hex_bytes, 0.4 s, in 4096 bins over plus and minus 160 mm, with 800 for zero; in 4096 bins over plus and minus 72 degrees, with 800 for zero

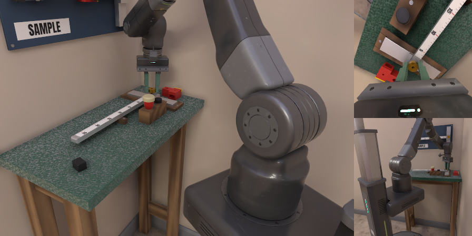R -76 341 906, -1 100 0, -98 -1 -20, 26. Base. Camera 1241, 2 45 89, 100 -5 0

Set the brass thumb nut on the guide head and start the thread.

8027FE7F98117F8CC3DC7800800800
